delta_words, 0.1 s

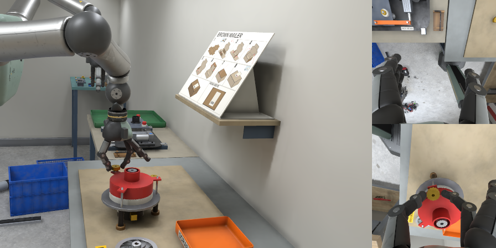R -190 414 1097, 1 100 0, 80 -1 61, 30, tips 0 -25 145, 23 102 129, 0 23 146, -23 103 129. L -376 249 1629, 0 100 0, 24 0 -97, 126, tips 0 76 145, 23 -74 147, 0 -74 147, -23 -74 147. Base. Camera 572, 2 23 97, 100 -8 0

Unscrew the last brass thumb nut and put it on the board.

R down 1 cw 11 close 1t500500500i500500500m500499500r500500500 L right 0 tipaway 0 B500500500
